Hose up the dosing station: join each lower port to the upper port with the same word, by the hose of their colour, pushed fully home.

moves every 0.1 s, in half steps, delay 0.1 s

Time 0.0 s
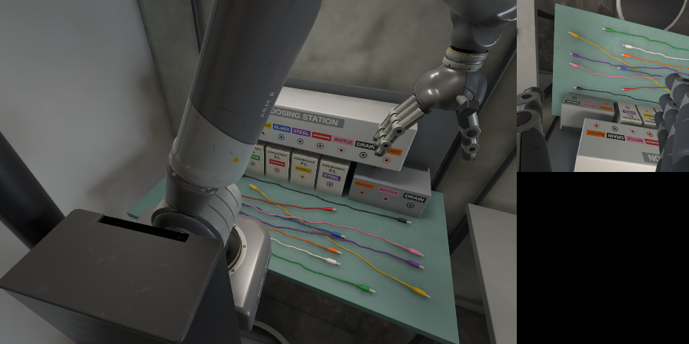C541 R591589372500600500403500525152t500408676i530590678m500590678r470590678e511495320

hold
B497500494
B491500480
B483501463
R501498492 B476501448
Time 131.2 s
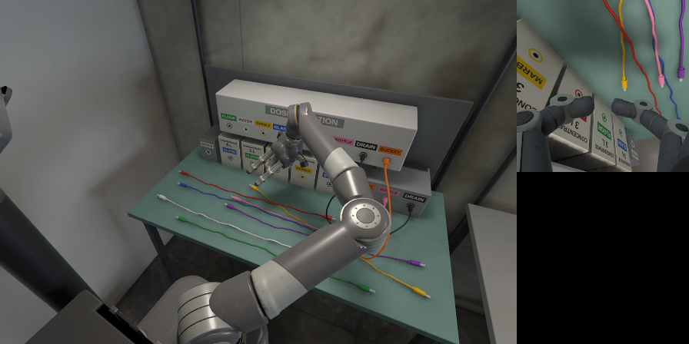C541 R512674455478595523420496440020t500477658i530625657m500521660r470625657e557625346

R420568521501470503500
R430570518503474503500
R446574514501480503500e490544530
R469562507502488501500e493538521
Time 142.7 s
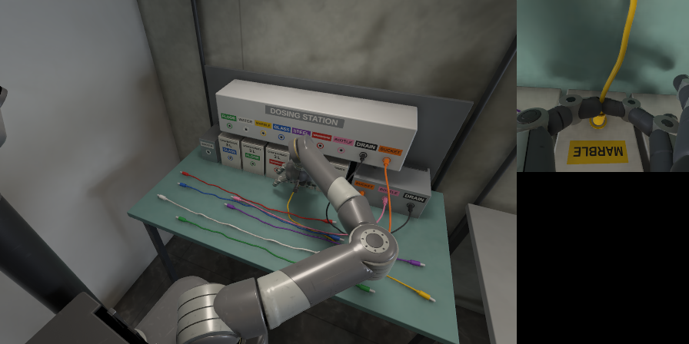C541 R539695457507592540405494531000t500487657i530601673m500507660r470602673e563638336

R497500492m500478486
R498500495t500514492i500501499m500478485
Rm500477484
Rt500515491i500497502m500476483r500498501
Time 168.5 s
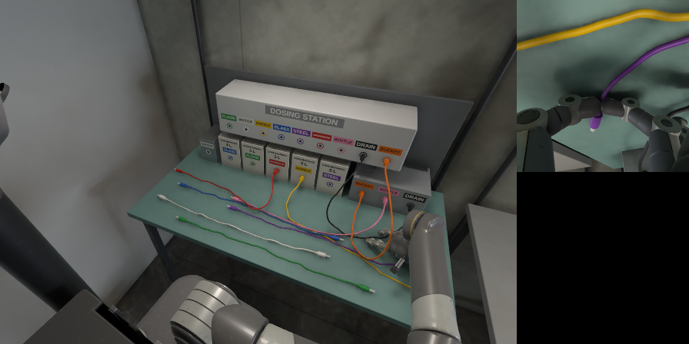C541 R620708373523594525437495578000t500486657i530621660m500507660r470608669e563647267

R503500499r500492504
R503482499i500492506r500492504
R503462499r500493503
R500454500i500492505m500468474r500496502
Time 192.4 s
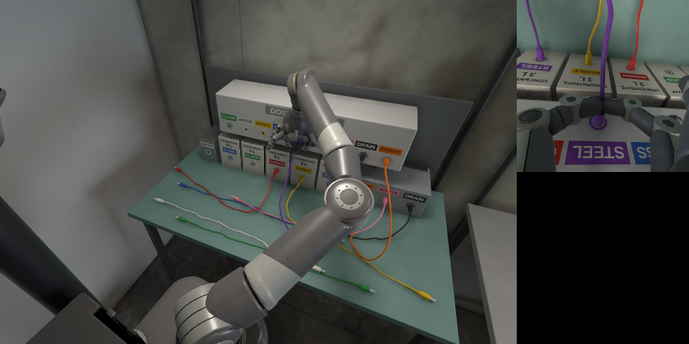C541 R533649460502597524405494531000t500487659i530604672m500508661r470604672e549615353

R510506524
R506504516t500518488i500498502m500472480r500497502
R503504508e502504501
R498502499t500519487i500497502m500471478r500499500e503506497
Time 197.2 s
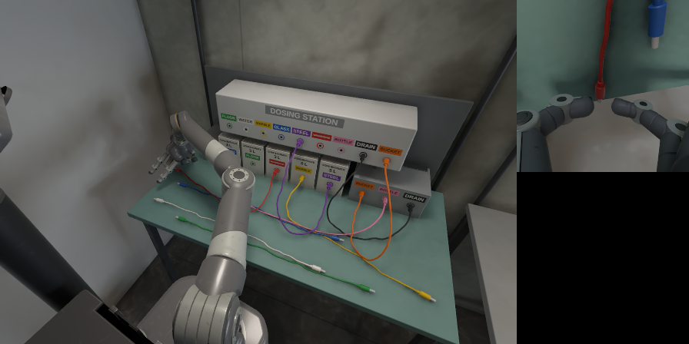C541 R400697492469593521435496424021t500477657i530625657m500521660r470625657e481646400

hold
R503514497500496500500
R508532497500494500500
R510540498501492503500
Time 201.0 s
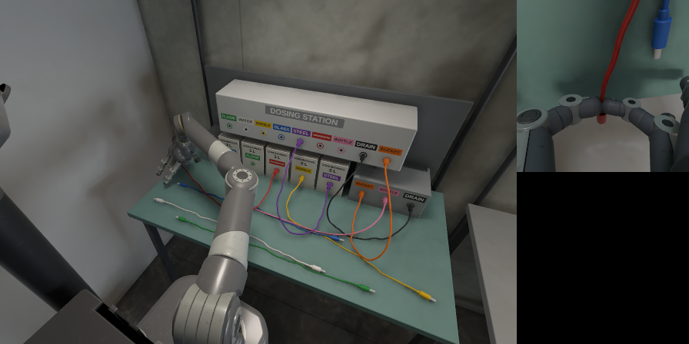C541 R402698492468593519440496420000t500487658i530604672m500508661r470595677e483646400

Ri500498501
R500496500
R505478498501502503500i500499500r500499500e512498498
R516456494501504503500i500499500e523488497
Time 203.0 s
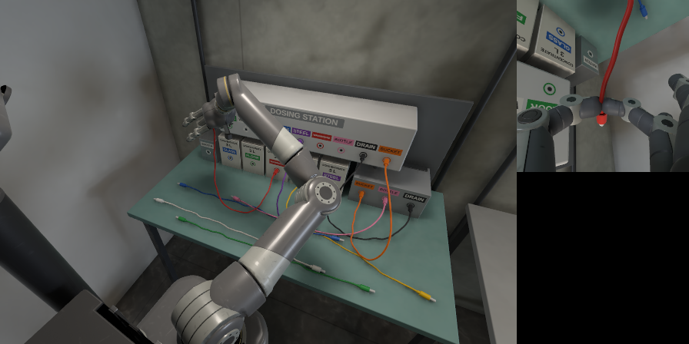C541 R456630469461574555411486457000t500487658i530594677m500508661r470594676e542632370

R593466463502522505500t500520486i500501500m500469475e550498443
R597476460500524504500i500500499e550500438
R598488463498524504500e545500439
R599496461496524505500t500521485m500467473r500500499e544508436
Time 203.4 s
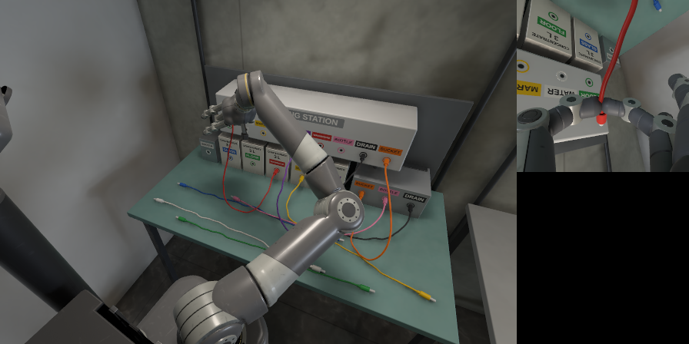C541 R474624462468571562406483471000t500487658i530594677m500508661r470594677e550632359

R600504462496524505500i500501500e540508436
R598510463497524503500e538512434
R598516463494522504500e533514436
R597522465494522504500t500519487m500470477e529512436
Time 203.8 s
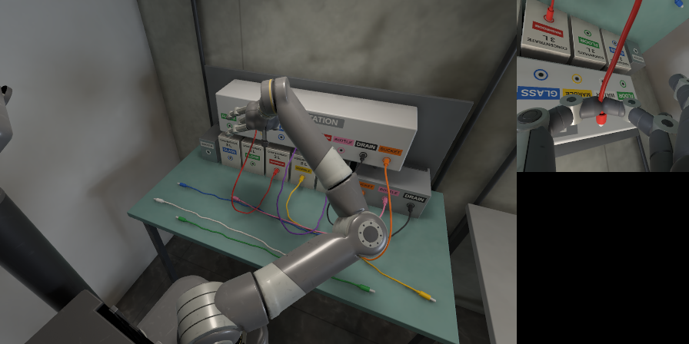C541 R499625452478572566403478491000t500487658i530594676m500508661r470594676e561636341

R594530466492522503500e526516437
R593534465491522505500e523518440
R594536466491520505500t500517488i500499500m500472479r500500501e519520445
R596538467490520504500t500517489m500473480r500499501e516518446
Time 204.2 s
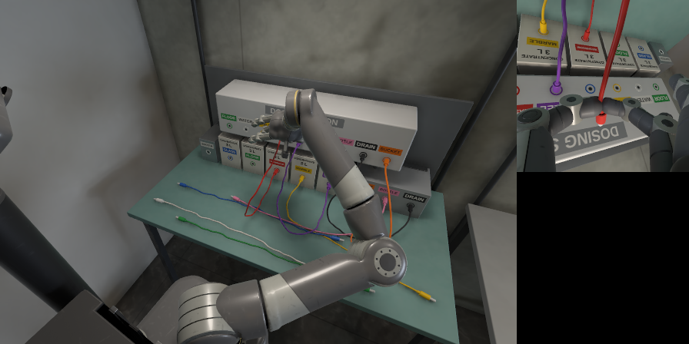C541 R520632444486574566404474509000t500487658i530594676m500508661r470594676e567641327

R593540469487520505500t500517488m500472479r500499500e512508451
R588542476484518506500t500519487i500501500m500470477e508502460
R581548493480512507500e502494484
R567550511477506508500r500501500e497488512
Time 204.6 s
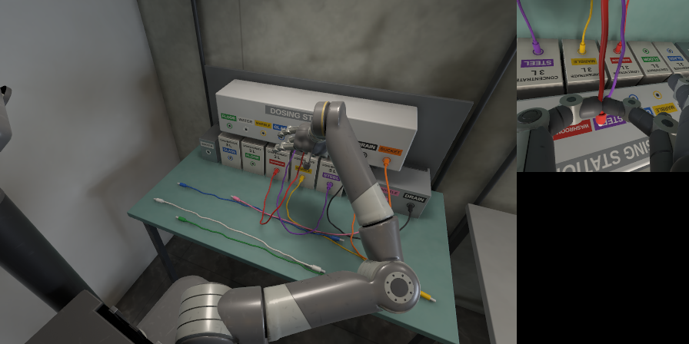C541 R539640438491579561407471523000t500487658i530593677m500508661r470593677e568643319

R544542525480502507500t500521485m500467473
R523530529485500505500r500501500
R508514516
R500504504498500499500t500518488i500498501m500471478r500499501
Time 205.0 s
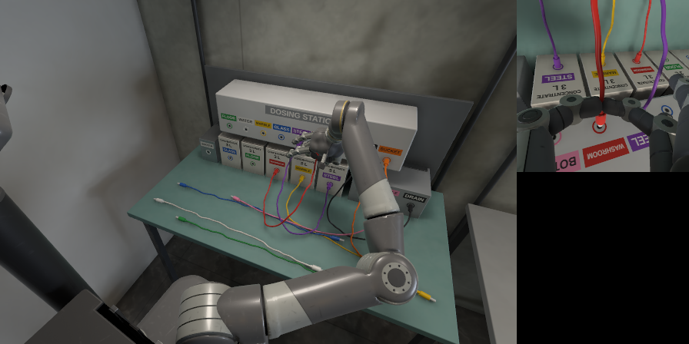C541 R550650442487587548409470529000t500487658i530594677m500508661r470594676e567640324

Rt500515490m500475482r500498501
Rt500512493i500496501m500480487r500496502
Rt500510494i500499500m500482489r500498500
R500498500i500501500r500501500
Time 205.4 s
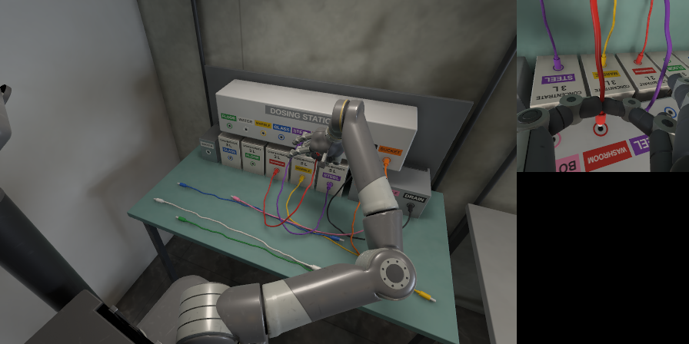C541 R550650442487587548409470529000t500487659i530591678m500508662r470592678e567640324

Rt500511493i500503499m500482488r500502499
Rr500503499
hold
hold
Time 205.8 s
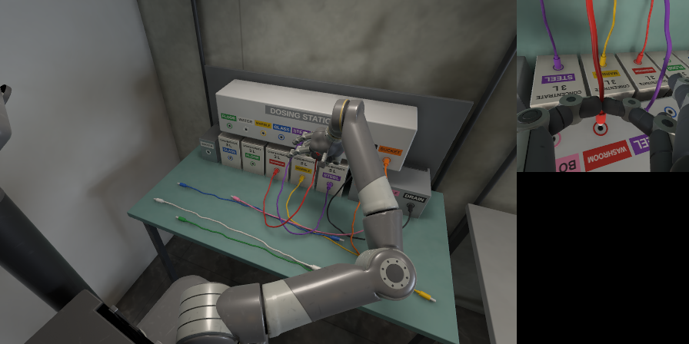C541 R550650442487587548409470529000t500487659i530593677m500508662r470593677e567639324

hold
R505494509494498500500i500501500
R508488516490498502500
R505492519493498501500
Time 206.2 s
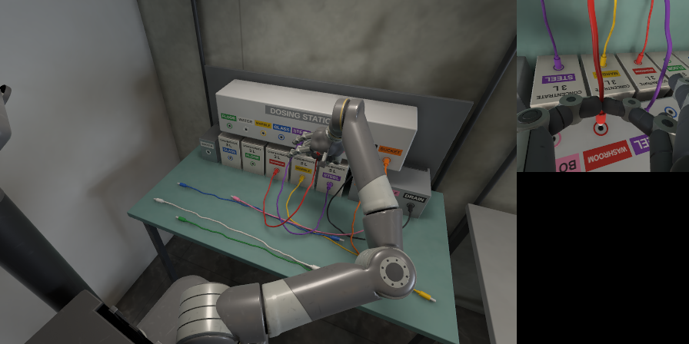C541 R551649443486588545409471529000t500487659i530594677m500508662r470594677e566636327

R504500517
R502504516
R500506515
R498502514
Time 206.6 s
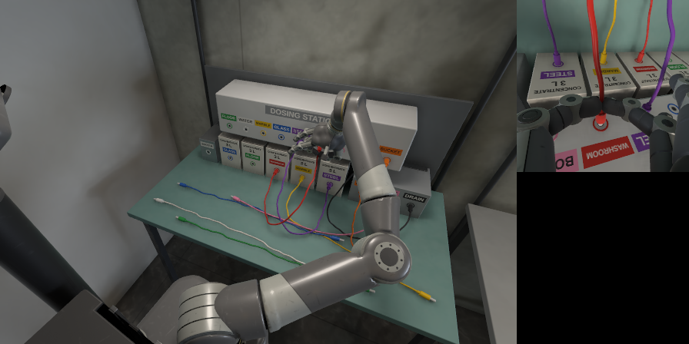C541 R551649447486589543409471529000t500487659i530595677m500508662r470594677e565634331

R495498513
R496498514t500513491m500479485
R502500512t500515490m500476483e497508512
Rt500517488m500473480e498508510
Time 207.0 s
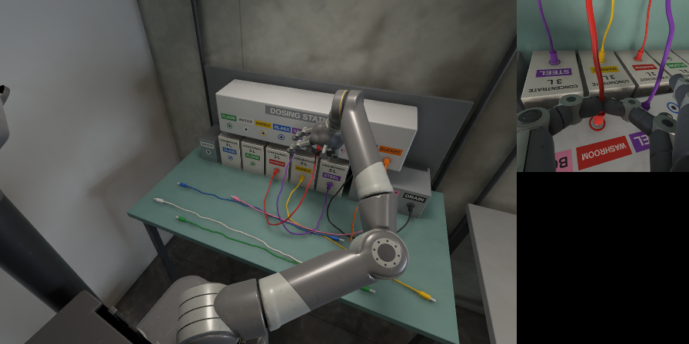C541 R550649449486589543409471530000t500487659i530595677m500508662r470594677e564634333

Rt500519487m500470477
Rt500520485m500468474
Rt500521485m500467473
R502500505
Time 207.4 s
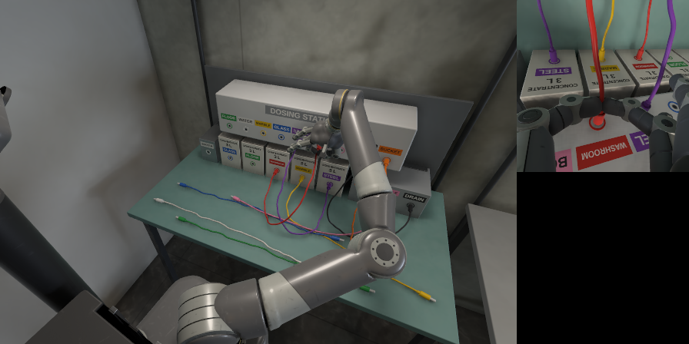C541 R551649450486589543409471530000t500487659i530595677m500508661r470594677e564635333

R504500510
R508502518
R510504524
R511504526t500521485
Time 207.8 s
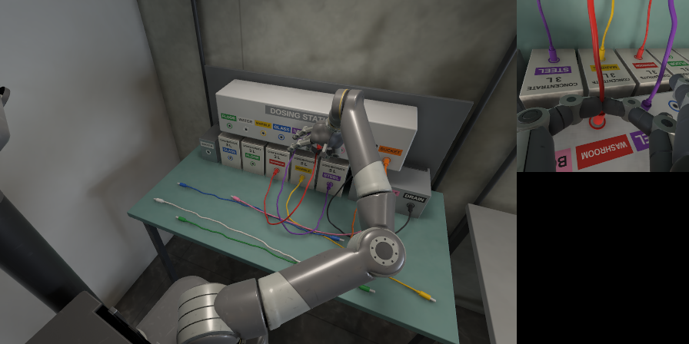C541 R551649451485589543409471530000t500487659i530595677m500508661r470594677e563634335

R513504531
R512506533
hold
hold
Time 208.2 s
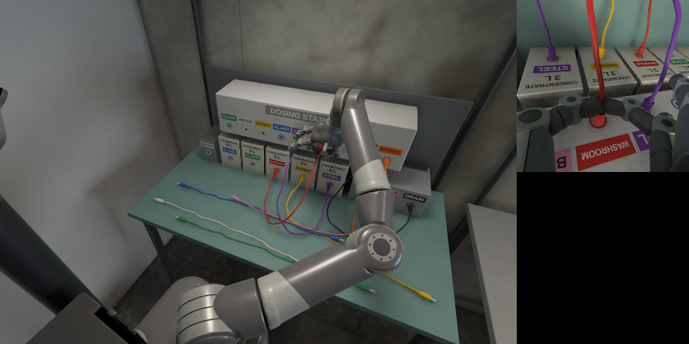C541 R551649452485589543409470530000t500487658i530595677m500508661r470594677e563634336

R508502518
R502502510
R499500502
R498500495
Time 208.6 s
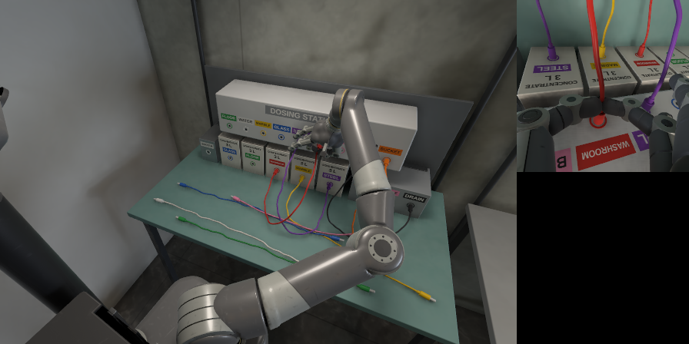C541 R551649452486589544409471530000t500487658i530595677m500508661r470594677e563634335

R500500496
hold
Rt500520486i500499500m500469475
Rt500517489i500497501m500473480r500497501
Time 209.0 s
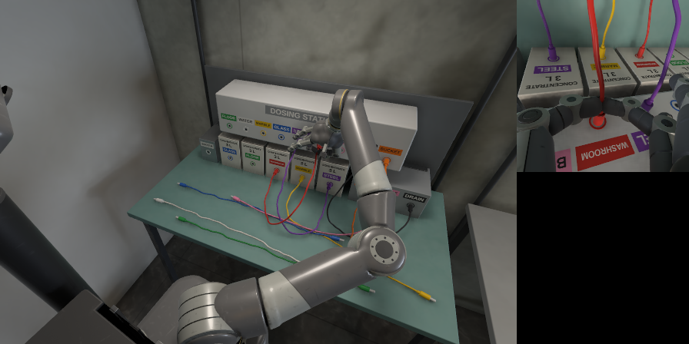C541 R551649451486589544409471529000t500487659i530594677m500508661r470594677e564634334

Rt500515490i500497501m500476483r500495502
R499500502t500509493i500506497m500484488r500505498
R501500503t500499497i500517491m500500495r500517491
Rt500491500i500529482m500511498r500528483
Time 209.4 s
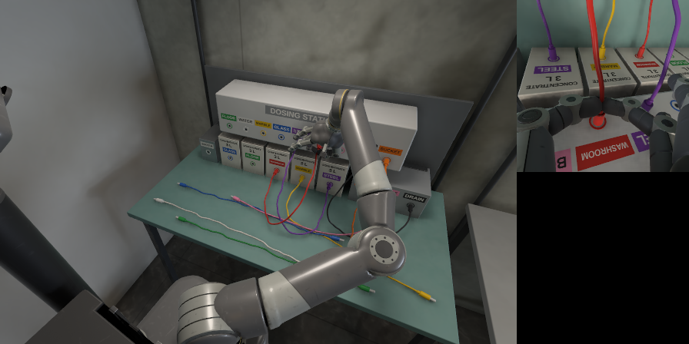C541 R551649451486589544409471529000t500486659i530595676m500508661r470594677e564634334

R501496503t500490500m500513499r500522486
R500480500t500490500i500517487m500513500r500516489e496492509
R497464497t500495500m500506501r500509493
R482452492501496498500t500499500i500504497m500501501
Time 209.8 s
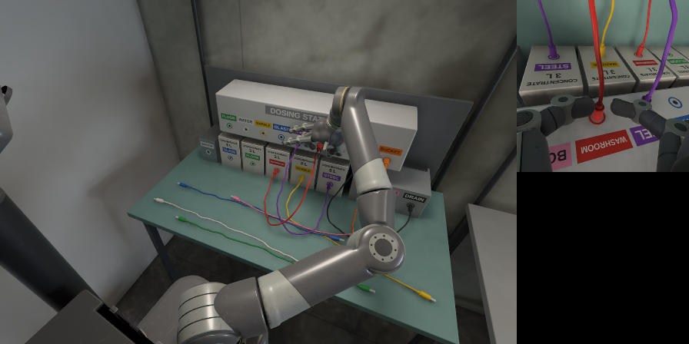C541 R551647451486589543409471529021t500477658i530622659m500521659r470621660e563633334

R462450486500490496500r500502498
R437460485497482492500m500499500r500503497e489466506
R417476485496478490500e488476512
R406490487498474488500e490484513
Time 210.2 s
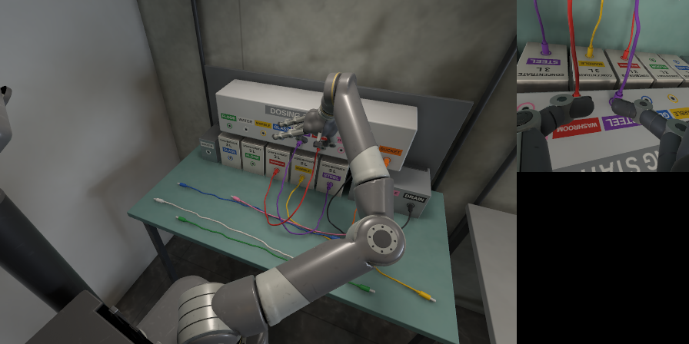C541 R538637448486590541404477518021t500477658i530625657m500521660r470622659e561624336

R403500483498474488500e492490514
R400510484499472491500
R400522486499472491500
R405536489499472493500e494516524
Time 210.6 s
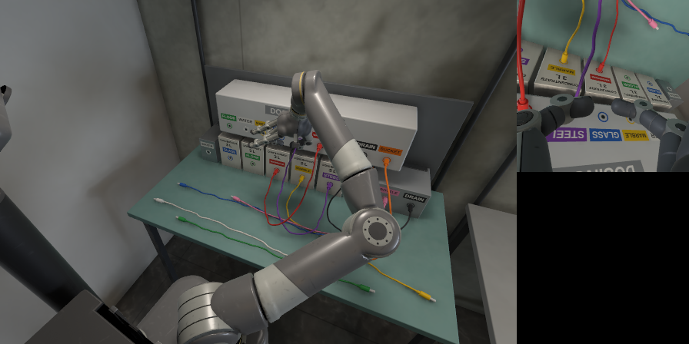C541 R516639445486592537401485498020t500477658i530625657m500521660r470622659e559623339

R411546491500472494500e495526528
R418558494500472494500e496532526
R424566494500472494500e495536528
R432574496502474496500e499546523
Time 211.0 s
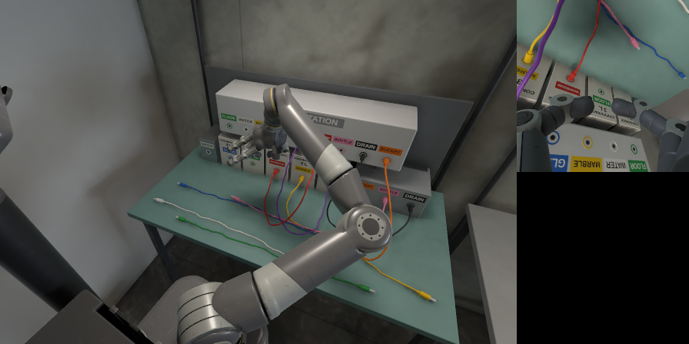C541 R497652443484593534403491477020t500477658i530625657m500521660r470622659e558629345

R438582498502474496500e500552522
R446586499501476498500e498554521
R452590500501476498500e498552516
R457592499503478499500e496558516
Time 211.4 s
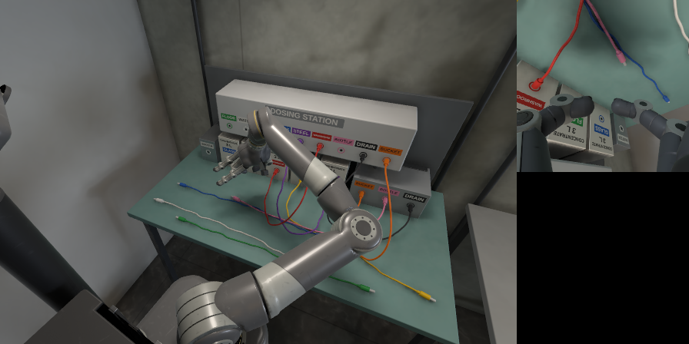C541 R485671443480593531409494459020t500477658i530625657m500521660r470622659e558640350

R461592501503480499500
R469588502503482499500
R480582500501488498500e496554505
R489564500500494500500e497548501
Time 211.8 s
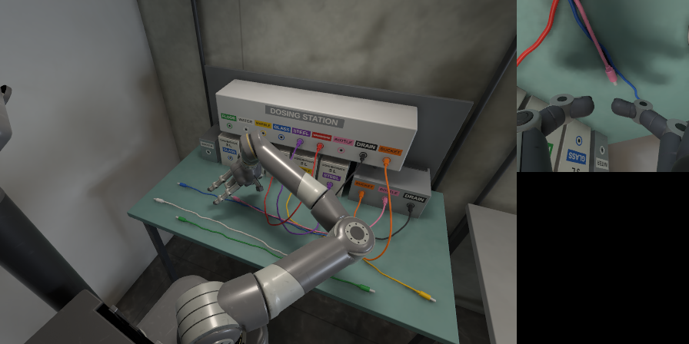C541 R478691444477593530415496447020t500477658i530625657m500521660r470622659e557652352

R496544500
R499522497
R501506498
hold
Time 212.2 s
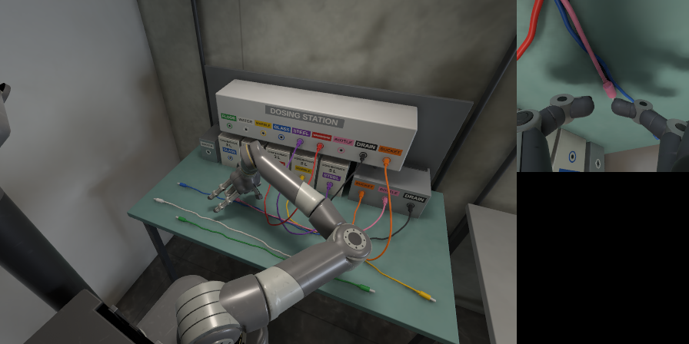C541 R477697444477593529416496446020t500477658i530625657m500521660r470622659e557656351

hold
R499516497
R498532495500502500500
R497538497
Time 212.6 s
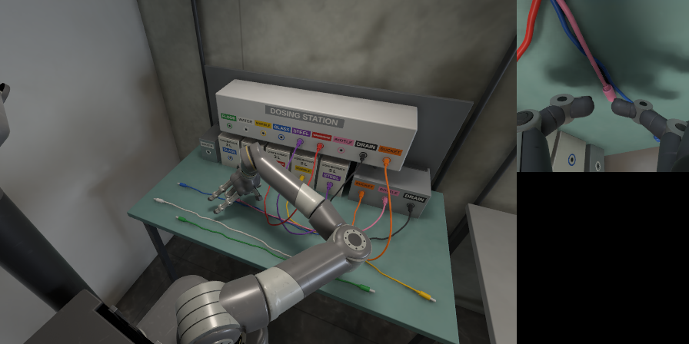C541 R477701443477593529415496447020t500477658i530625657m500521660r470622659e557658351

R501534498500502500500e500526496
R503526503
R507514509
R509504515
